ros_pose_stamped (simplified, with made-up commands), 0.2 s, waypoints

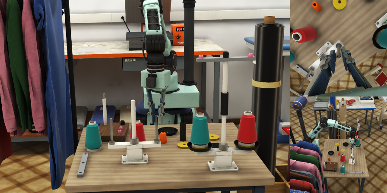R 576 -67 168, 0 0 -100, 45 89 0, 19. Base. Camera 2078 -131 656, -97 2 -26, 2 100 -2
pose: {position: {x: 0.5764, y: -0.0668, z: 0.1677}, orientation: {x: -0.232, y: -0.973, z: -0.001, w: 0.001}}
gripper: {position: 0.0188}
base: {forward: 0.0000, left: 0.0000, turn_left: 0.000}

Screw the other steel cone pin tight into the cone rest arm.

pose: {position: {x: 0.5775, y: -0.0666, z: 0.1679}, orientation: {x: -0.237, y: -0.971, z: 0.002, w: 0.000}}
gripper: {position: 0.0000}
base: {forward: -0.0004, left: 0.0002, turn_left: 0.000}
